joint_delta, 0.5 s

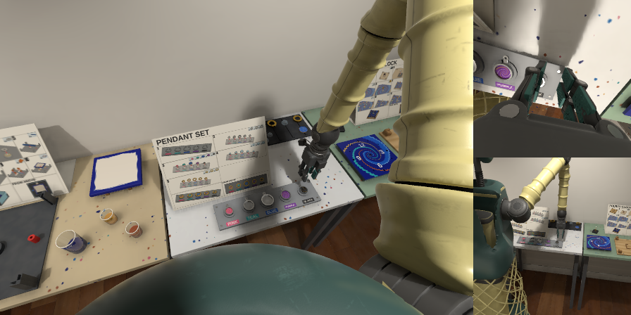R joints 128 23 -13 121 -38 -5 10, 535 -443 898, -1 0 -100, 2 -100 0, 32. Torso joints 796. Base. Head -16 51. Camera 122 -22 1638, 60 -17 -78, -28 -96 0

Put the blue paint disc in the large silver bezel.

R478586577331493337456534 T499 B500500500
